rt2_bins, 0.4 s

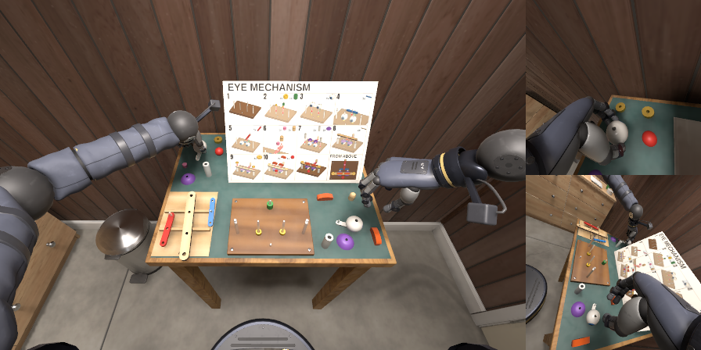R 389 -249 1033, 0 0 -100, 49 87 0, 24, tips 15 27 124, 23 66 126, 7 66 125, -10 40 66, -22 39 60. L 678 211 919, 17 -19 -97, -75 -66 0, 37, tips 15 -20 124, 24 -73 125, 6 -72 125, -9 -40 60, -21 -40 54. Base. Head 0 52. Camera 126 0 1472, 61 0 -79, 0 -100 0

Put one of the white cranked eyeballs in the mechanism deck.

0 128 128 128 128 128 128 192 128 128 128 128 128 128 128 128 128 128 128 128 128 128 128 81 106 155 129 127 42 197 128 125 127 128 129 127 128 129 128 127 127 127 127 127 126 128 128 128 128 128
